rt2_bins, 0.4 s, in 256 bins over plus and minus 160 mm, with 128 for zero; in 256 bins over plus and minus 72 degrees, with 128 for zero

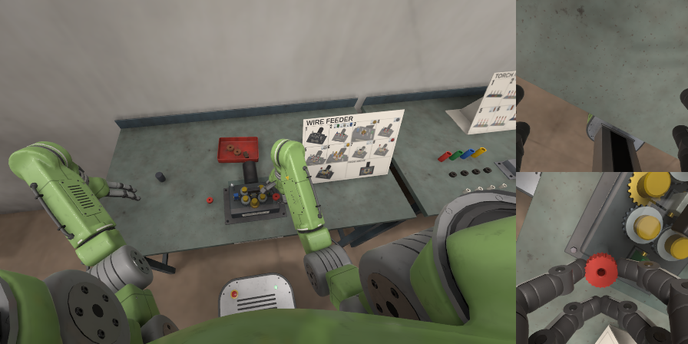R 426 -138 125, 0 0 -100, 86 51 0, 19, tips 19 -18 145, 18 17 145, -18 3 146, -18 -6 145. L 419 423 208, 0 0 -100, 49 -87 0, 126, tips 18 74 147, 18 -74 147, -18 -74 147, -18 74 147. Base. Head -8 58. Camera 101 -8 828, 52 -8 -85, -14 -99 0

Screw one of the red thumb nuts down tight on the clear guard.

0 120 125 128 128 128 77 247 128 128 128 128 128 128 128 128 128 128 128 128 128 128 128 128 128 128 0 128 128 128 128 128 128 128 128 128 128 128 128 128 128 128 128 128
